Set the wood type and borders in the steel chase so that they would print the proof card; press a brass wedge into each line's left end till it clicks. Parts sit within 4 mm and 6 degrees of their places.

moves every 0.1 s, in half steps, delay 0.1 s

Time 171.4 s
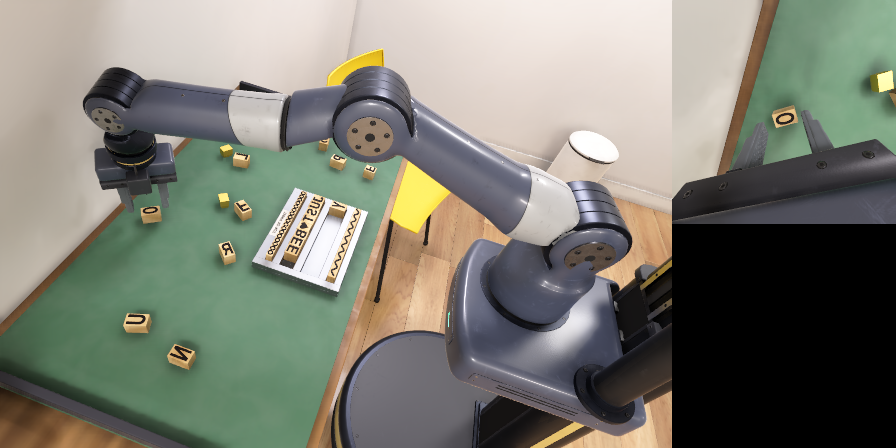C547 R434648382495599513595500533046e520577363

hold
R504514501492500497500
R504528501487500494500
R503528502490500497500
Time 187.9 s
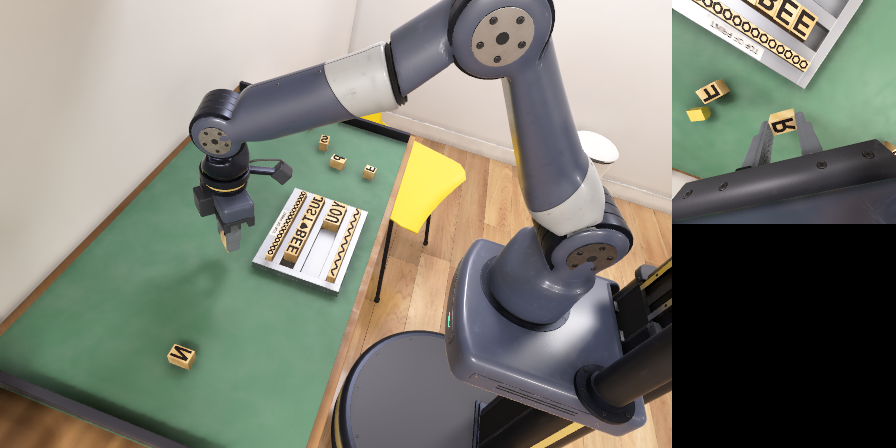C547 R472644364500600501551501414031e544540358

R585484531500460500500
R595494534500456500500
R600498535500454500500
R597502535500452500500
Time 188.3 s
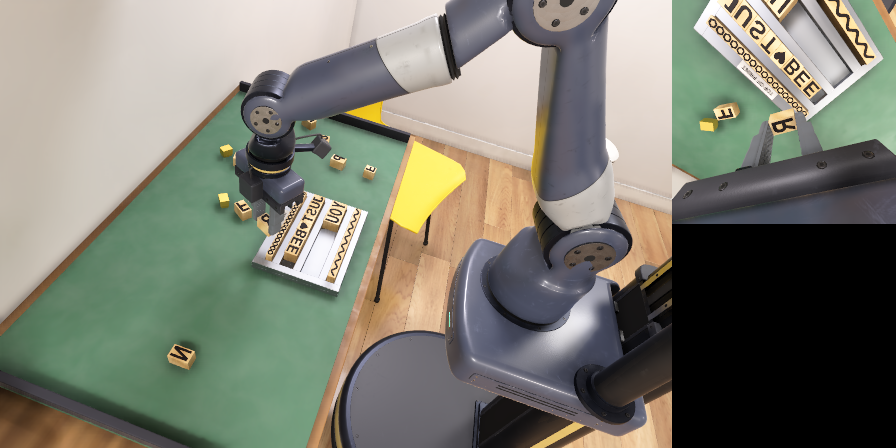C547 R490640370500600500573500432031e557530360

R597512535501452498500
R591522533501456498500
R567524525500468500500
R540520514500480500500
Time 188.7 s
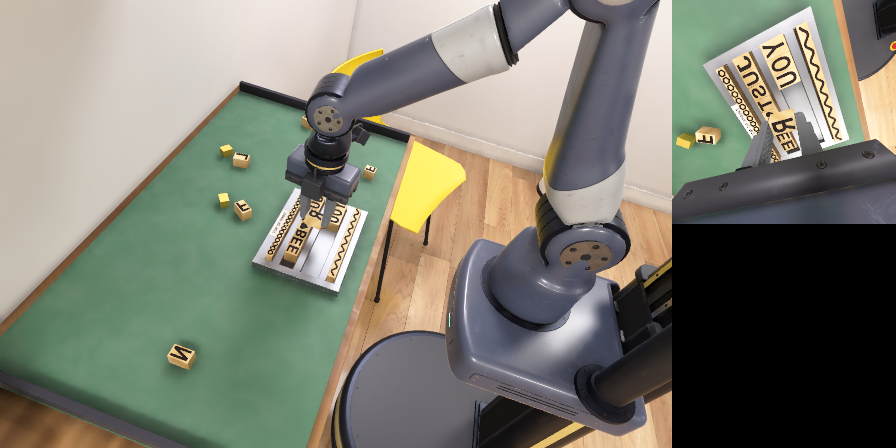C547 R510643378499600500592501461031e568524362

R519512508
hold
hold
R501498498
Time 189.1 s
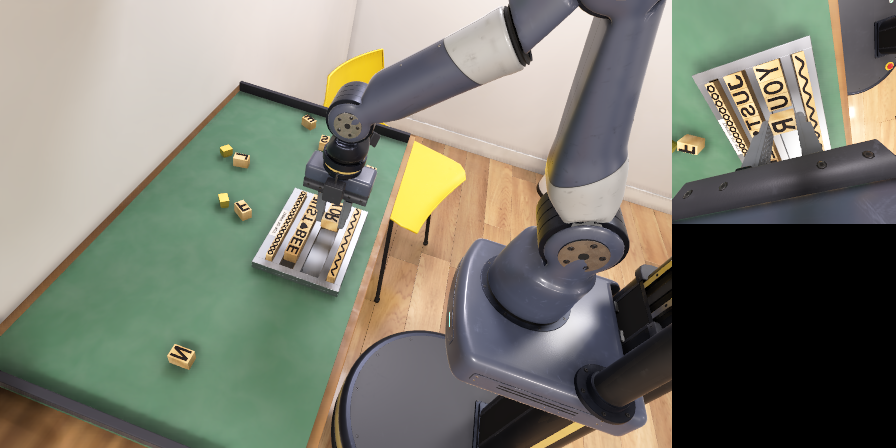C547 R515646380500600500595501469031e569524363

hold
hold
R500500500
R500500500500498500500
hold
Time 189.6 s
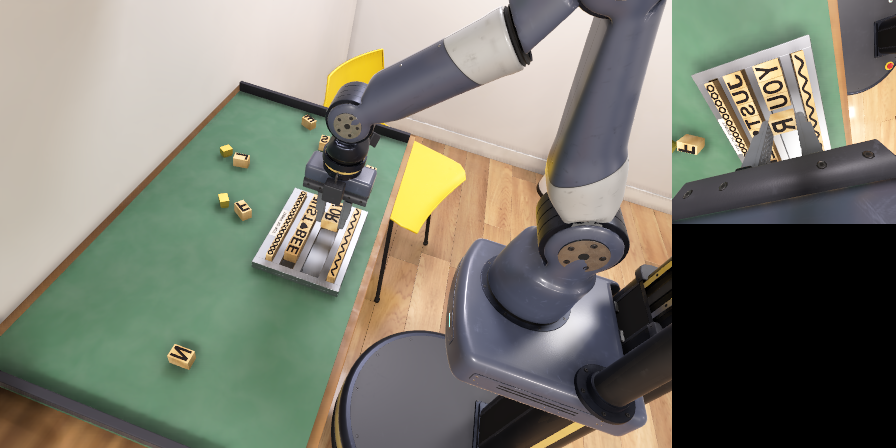C547 R515646380500600500595500469031e569524363

hold
R502512501
R502524501
R502526501
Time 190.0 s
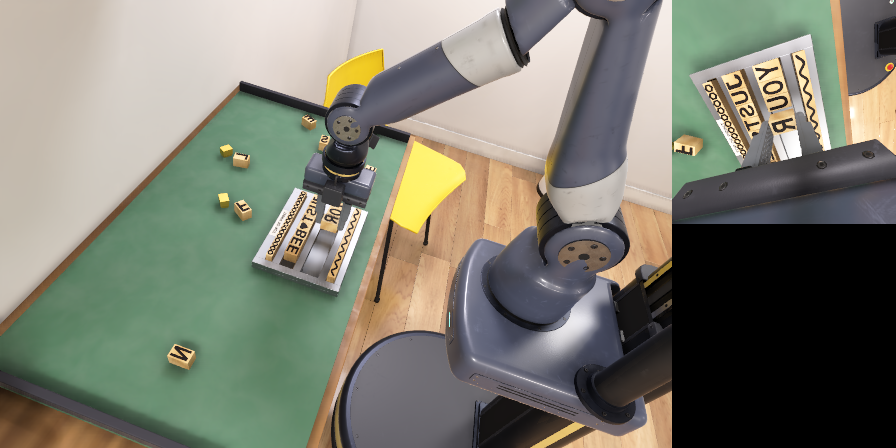C547 R515648380500600500595500470031e569524364

R502522501
R502516504
R502512507
R502506504
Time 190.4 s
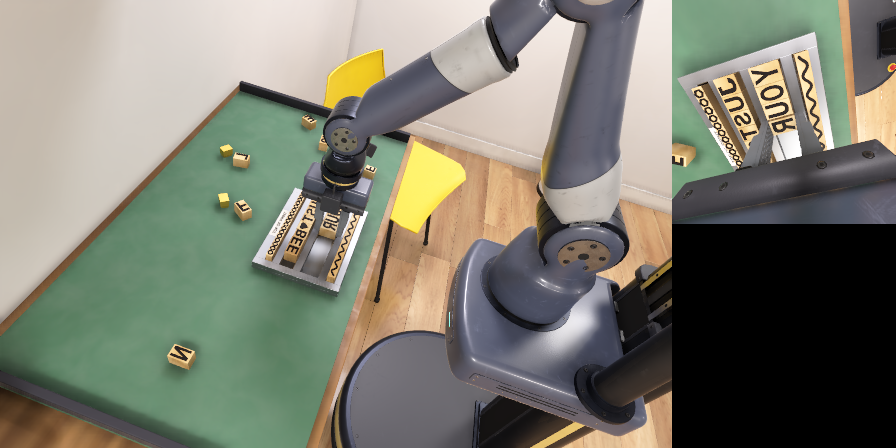C547 R515652380500600500595500470031e565526365

hold
hold
R502502501500500500510
R502502501500500500505
hold
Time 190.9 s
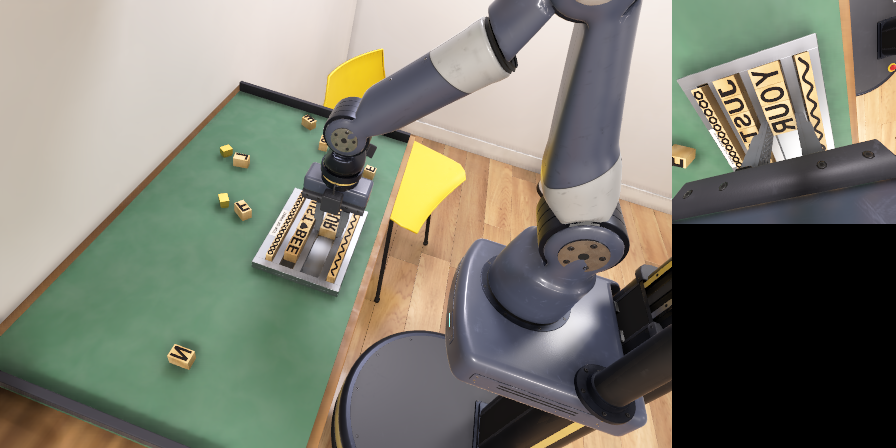C547 R515652380500600500595500470036e564526365

hold
R502490501
R502474501
R499456507500504500500
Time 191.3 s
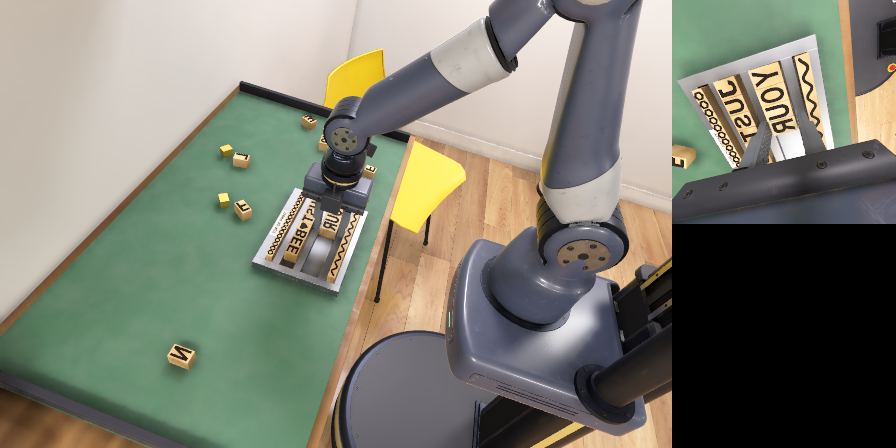C547 R516651381500600500595500470036e565526365

R500442520500512500500
R499450543500526500500
R498474570500540500500
R497494594498554499510
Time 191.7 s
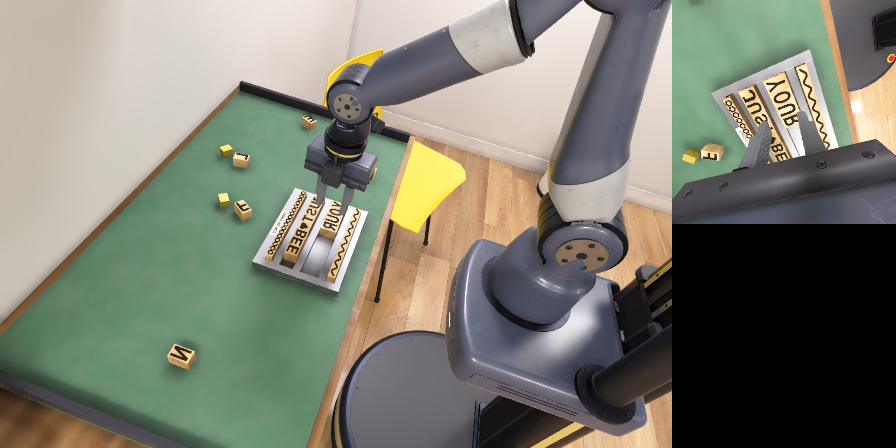C547 R515641387499600500590501457036e572523365

R496500612498566499500
R494500620500572500500
R493500625503572500500
R495504623503572500500
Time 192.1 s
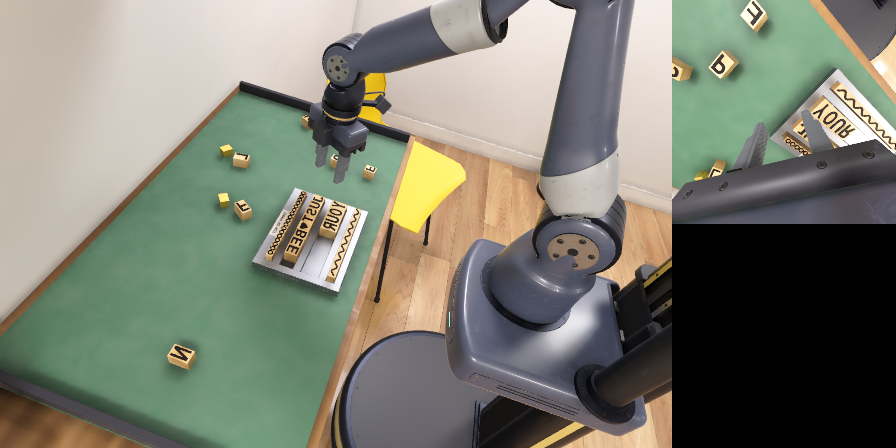C547 R514641412500600499559499419046e568527375

R496512624501574498500
R495520623500572500500
R494528620502570501500
R496528599503558500500
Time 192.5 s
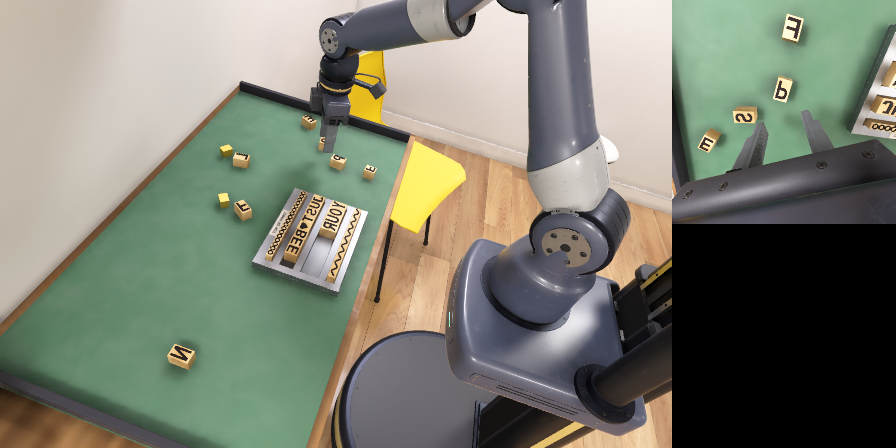C547 R513643435500600499514499401046e564535390

R498524564503538500500
R498516534503520500500
R500506513502508501500
hold
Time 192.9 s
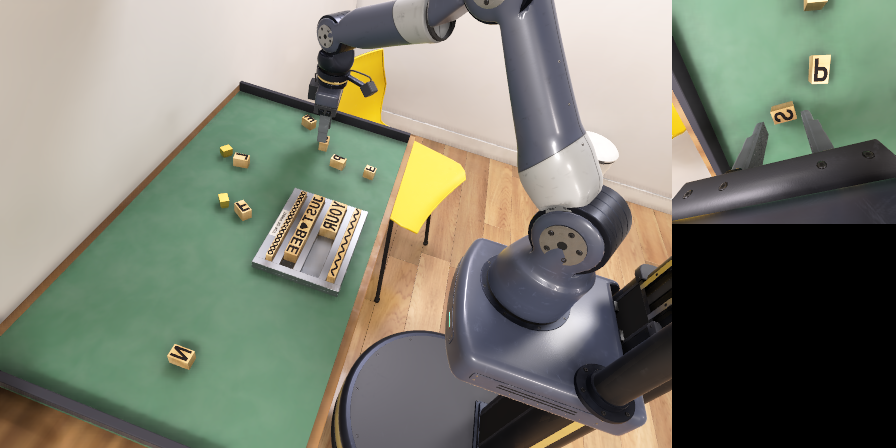C547 R512649451500600500482500402046e560543400

hold
hold
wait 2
R501498496
hold
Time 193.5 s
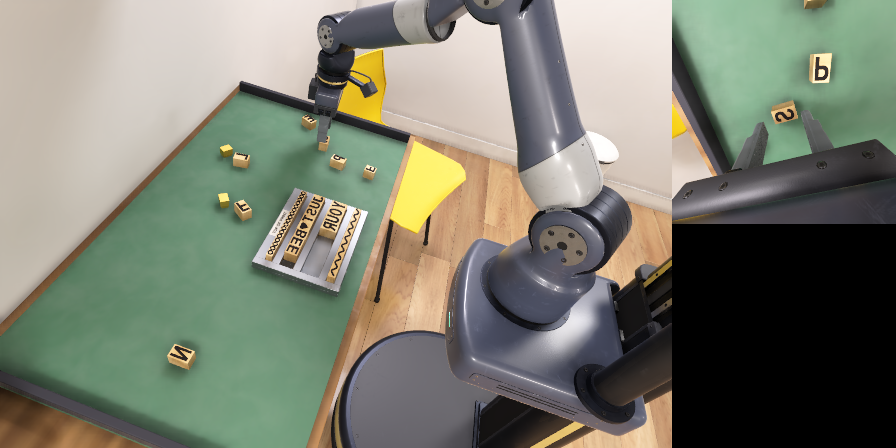C547 R512649451500600500482500402046e560543400

hold
hold
R504514498
R505528497
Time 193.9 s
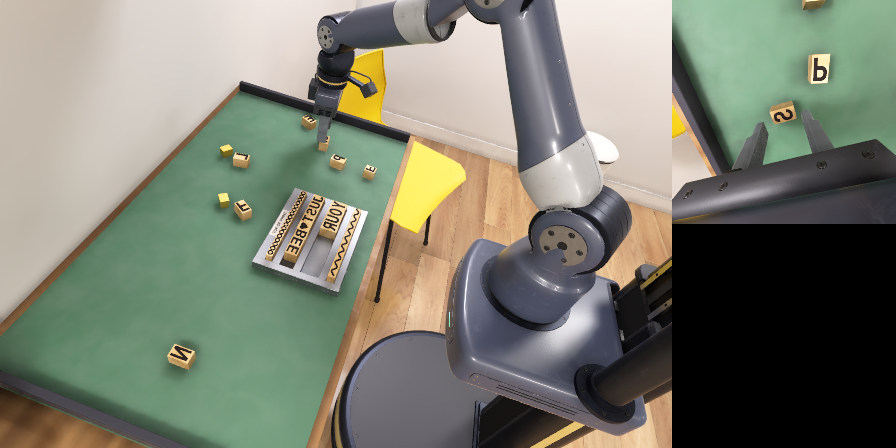C547 R512649451500600500482500402046e561543400

R504528498
R503518500500498500476
hold
R501502498500500500500
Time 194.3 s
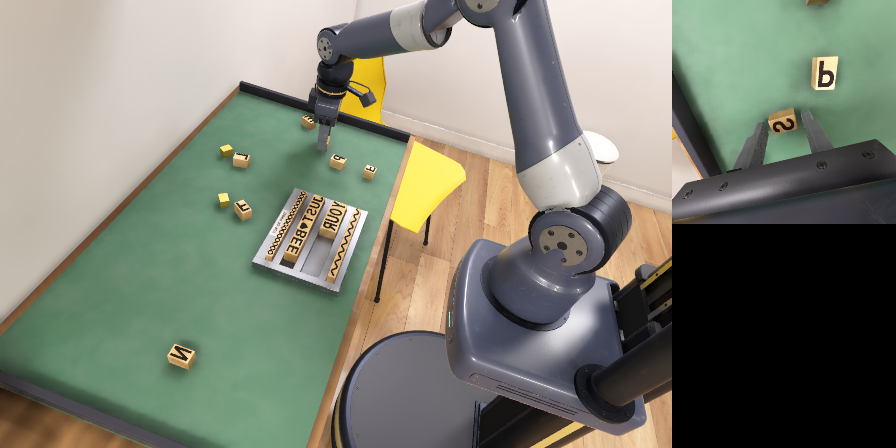C547 R513654451500600500483500401041e559545401

hold
hold
hold
R501496498
R501482498
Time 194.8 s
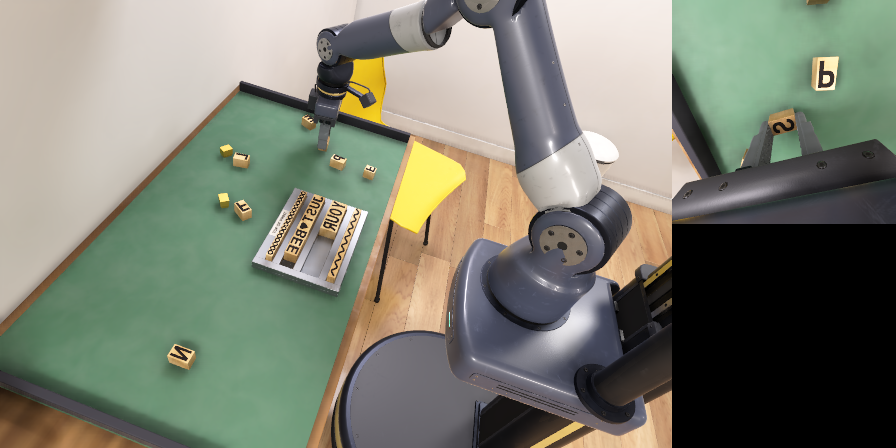C547 R513654451500600500483500402031e559545401

R501464498
R501448488500494500500
R501440473500486500500
R502446448500472500500
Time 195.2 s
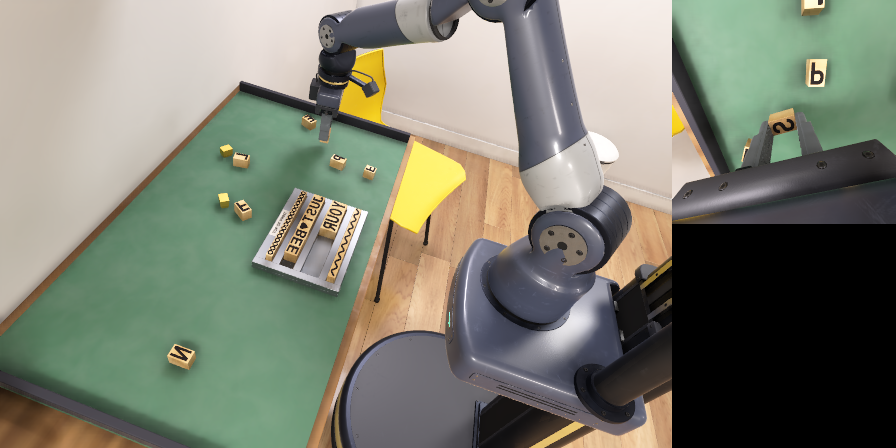C547 R513646449500600500486500401031e561542399

R503460426500460500500
R501476404500448500500
R503490393500442500500
R505498387498440499500
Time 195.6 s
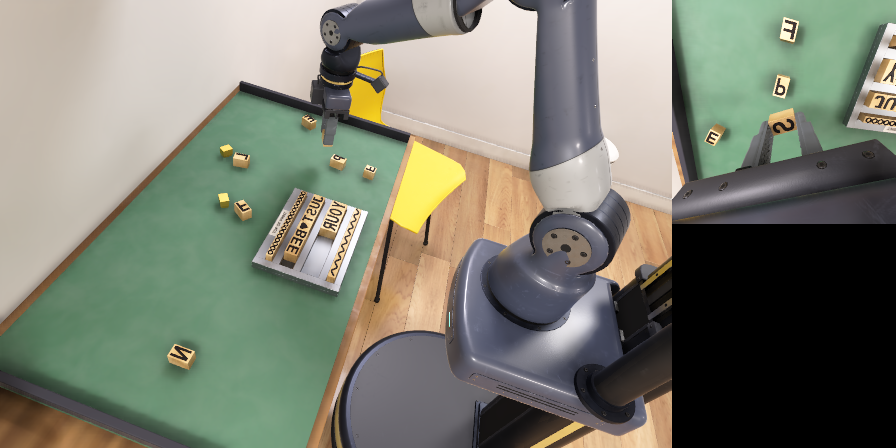C547 R513639432500600501519501402031e565533388

R504500388498440499500
R503500390499440502500
R503500390499440502500
R504504388498440499500
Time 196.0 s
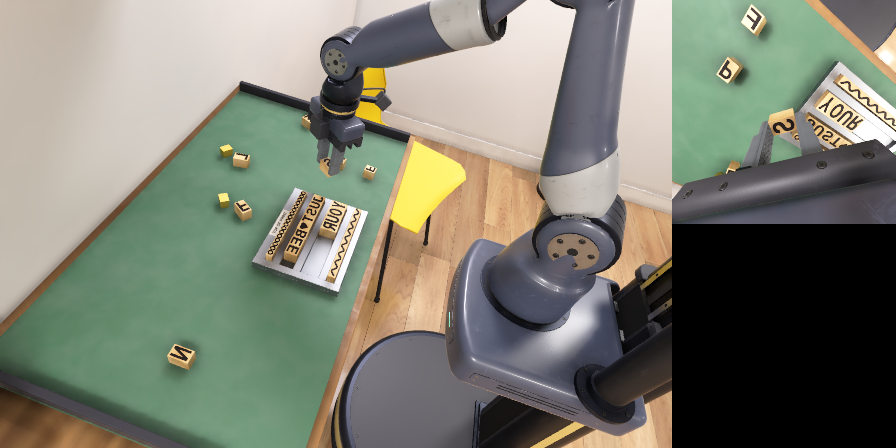C547 R513639407500600501560501420031e569527375

R503510390498440499500
R503518393497442500500
R502524400499446502500
R501524427499460502500
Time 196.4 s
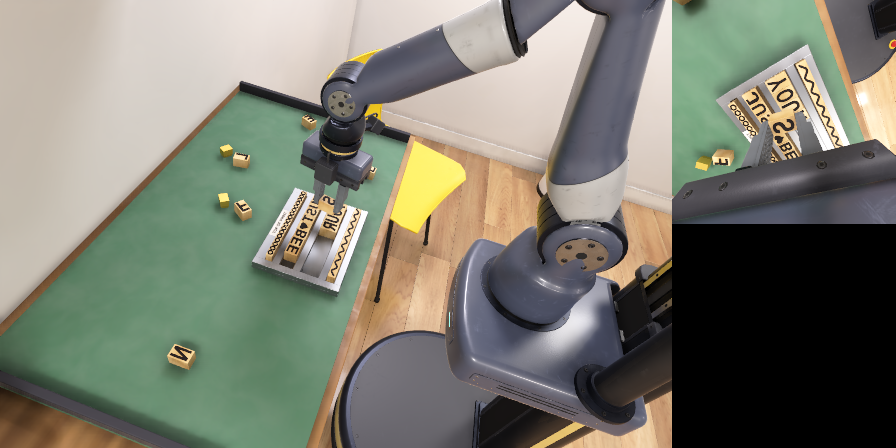C547 R513642384500600500589500454031e570524365

R503520454498474499500
R502512481498488499500
R499504494
hold
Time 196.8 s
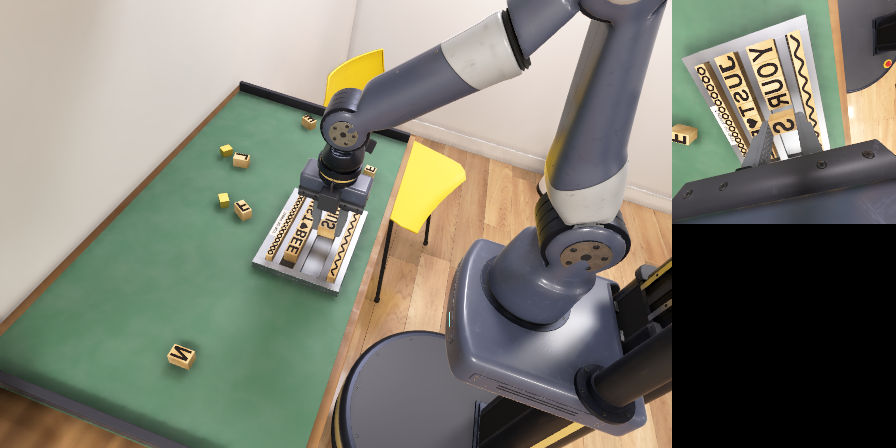C547 R514646375500600500595500470031e568524361

hold
hold
hold
R502500504
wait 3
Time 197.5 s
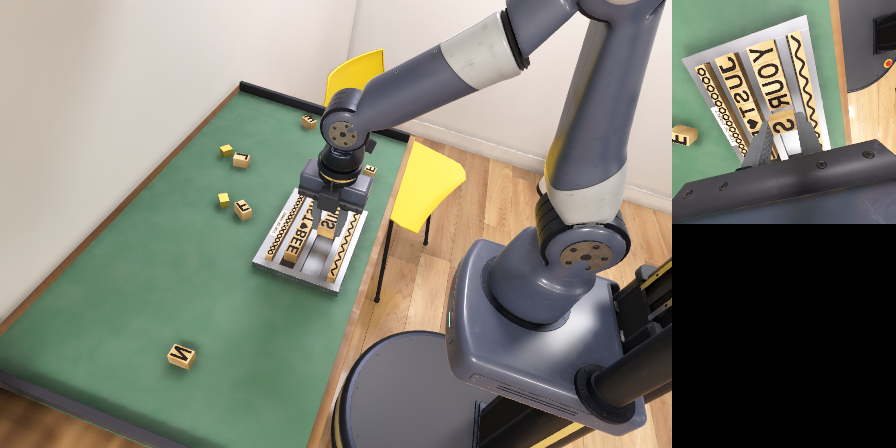C547 R514646375500600500595500470031e568524362

R500510500
R500522500
R500526500
R502522501
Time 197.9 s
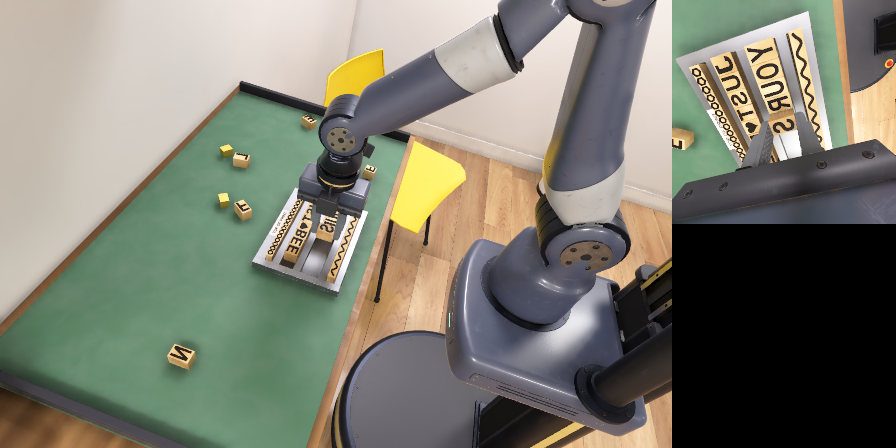C547 R513649375500600500595500470031e566525362

R503516502
R503512505
R502506504
hold
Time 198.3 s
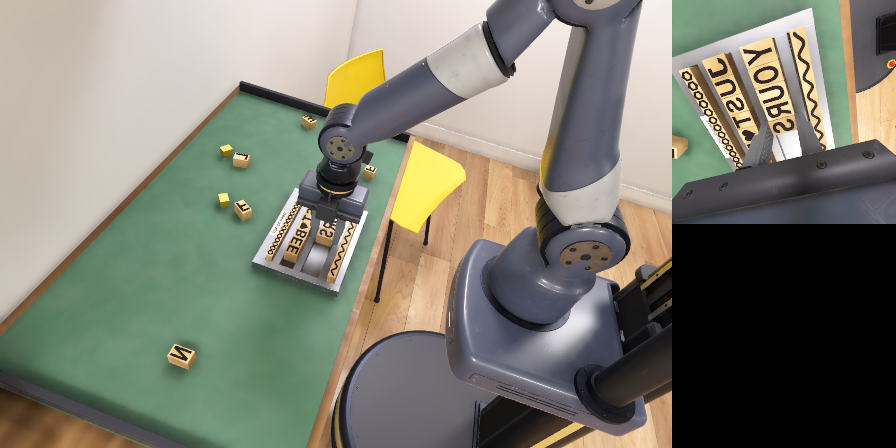C547 R514652376500600500595500470031e564527363

hold
R502500501500500500510
R502500501500500500505
hold
hold
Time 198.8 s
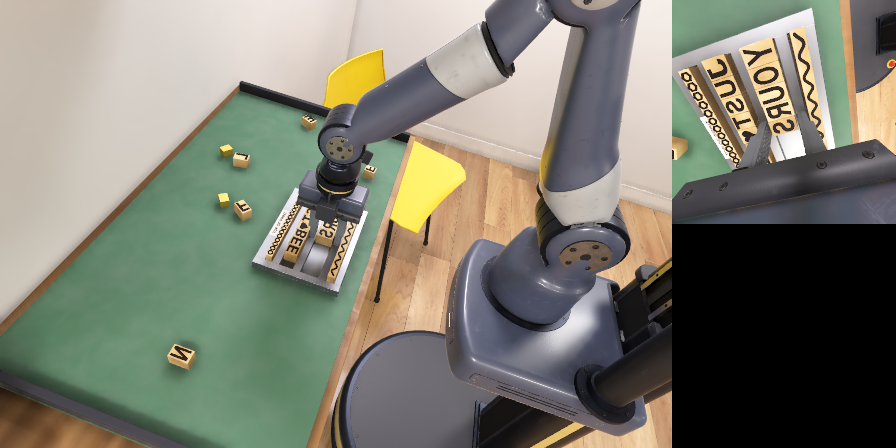C547 R514653376500600500595500469036e563527363

R502490501
R502474501
R499456507
R498444519500502500500
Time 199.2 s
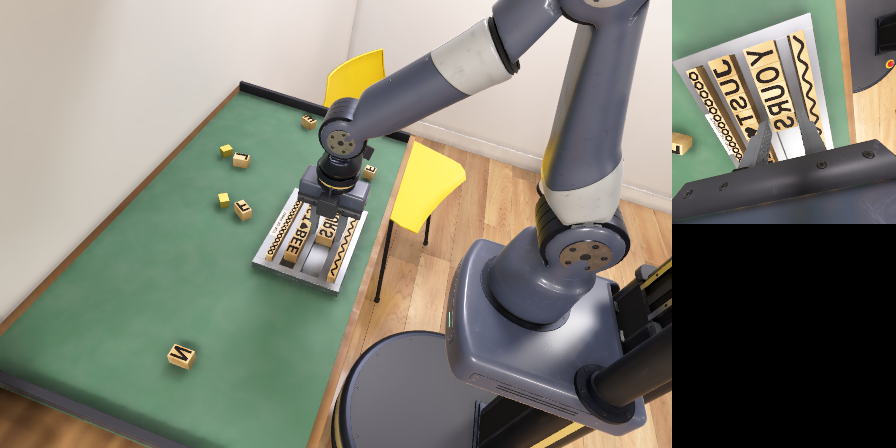C547 R514649376500600500595500470036e565526363

R496448540500506500500
R492468568500510500500
R491488592500512500510
R489498608500514500500
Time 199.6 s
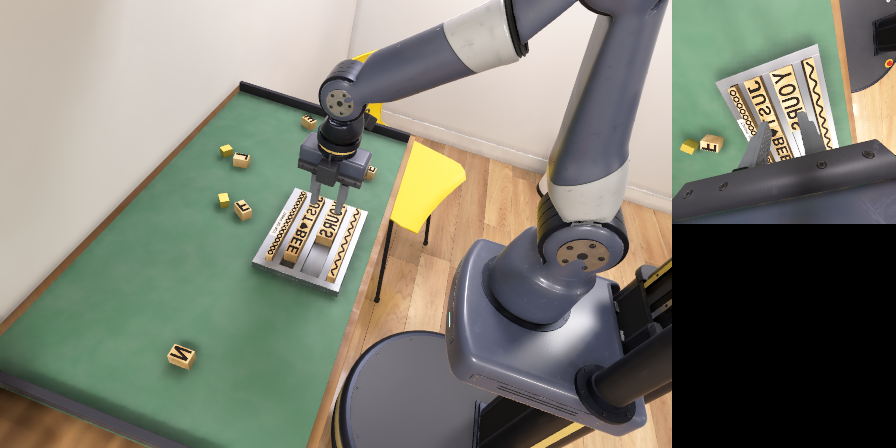C547 R512640387500600500593500464036e571524365

R487498617502516501500
R487500620502516501500
R487500620500516500500
R487500620500516500500
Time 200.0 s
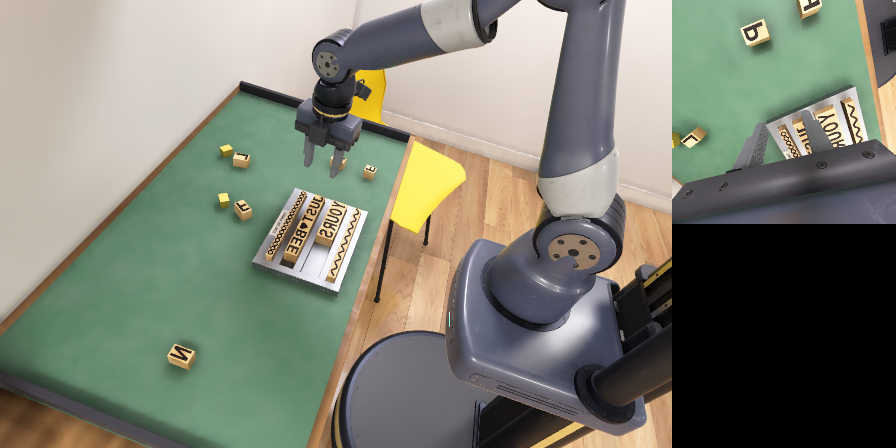C547 R510640412500600499589500454046e566528376

R487500620503516500500
R487500620503516500500
R486506618502516501500
R486518618500516500500
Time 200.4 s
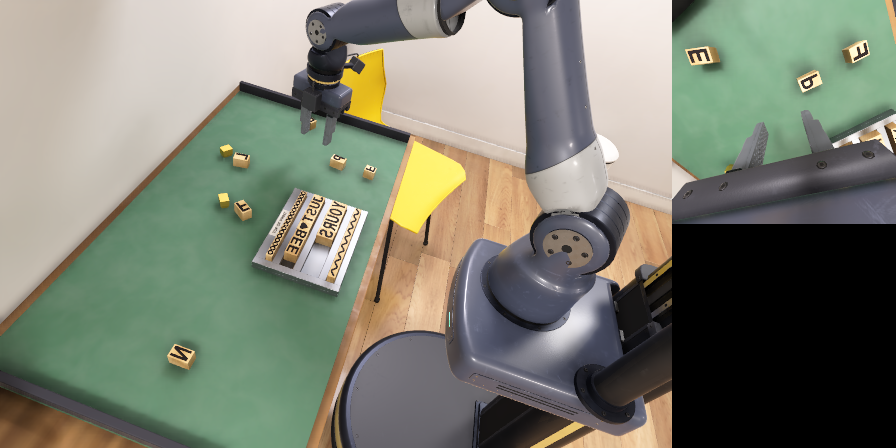C547 R506640438500600500582500443046e561536389

R487526617500516500500
R488530613502516501500
R490528594502514501500
R495524562503508500500
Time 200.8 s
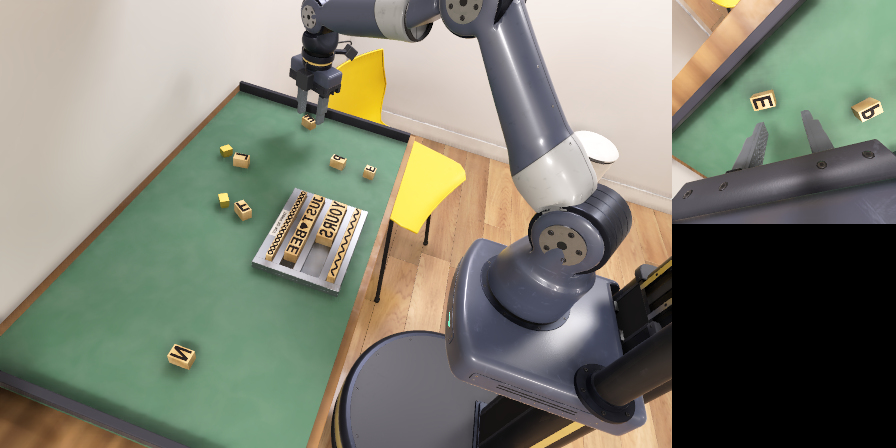C547 R504646463500600499575499434046e556551405

R497516533503504500500
hold
hold
R501496498
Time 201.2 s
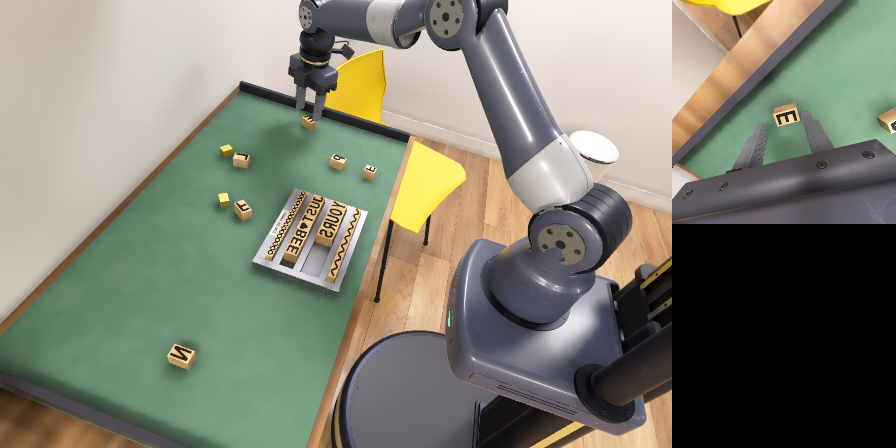C547 R503649470500600500573500432046e554559411

hold
R504508498
R507522495500502500500
R507528495
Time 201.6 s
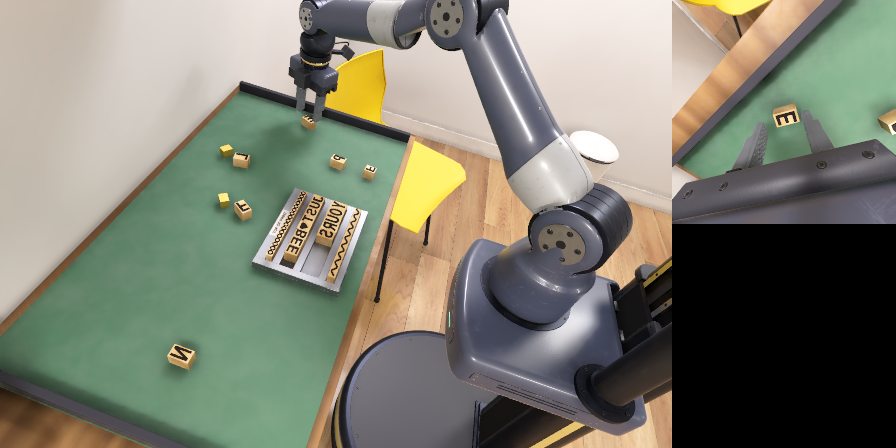C547 R503650470500600500573500432046e554558411

R504522498
R503512500500500500476
R501504498
hold
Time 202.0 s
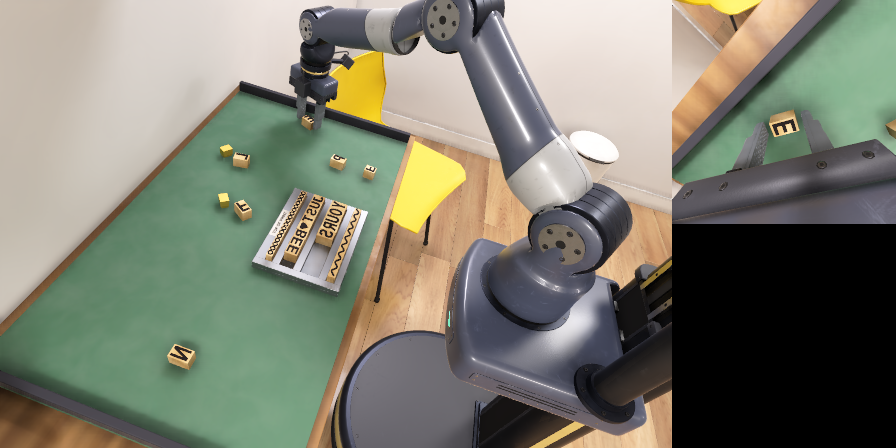C547 R504655470500600500572500431041e554560412

hold
hold
hold
R501488498
R501472498
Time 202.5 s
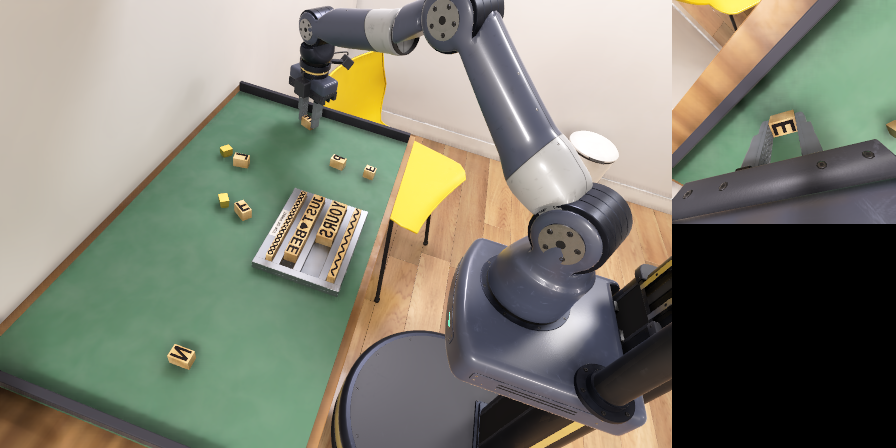C547 R504655469501600500572499431031e554560412

R503454492
R503442480502498501500
R505440455500494500500
R507444427500490500500
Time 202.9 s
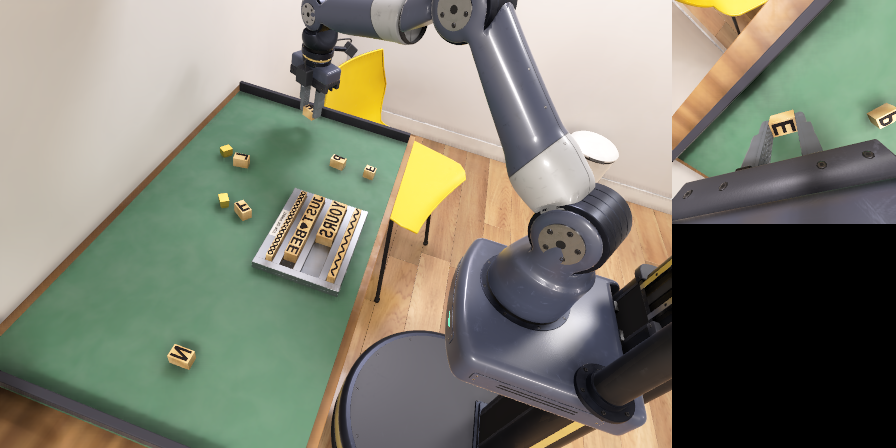C547 R504645467500600500573500432031e555555409

R511460402500488500500
R512480385500486500500
R514494376498484499500
R513498373497484500500
